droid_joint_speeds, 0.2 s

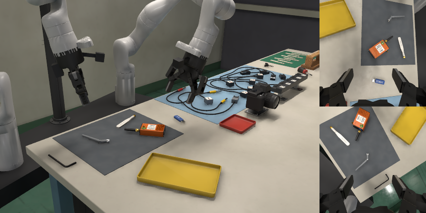R joints -42 -16 -46 122 -21 55 54, 337 -219 168, 25 13 -96, 73 -67 10, 85. L joints 4 43 -34 65 -2 78 69, 522 30 138, -23 -34 -91, -97 19 17, 85. Camera 973 -827 520, -48 78 -41, 85 53 2

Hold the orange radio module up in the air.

[-0.31, -0.25, -0.45, 0.33, -0.25, -0.37, -0.90, 0.00, 0.04, 0.36, -0.26, -0.32, 0.20, 0.28, 0.97, 0.00]
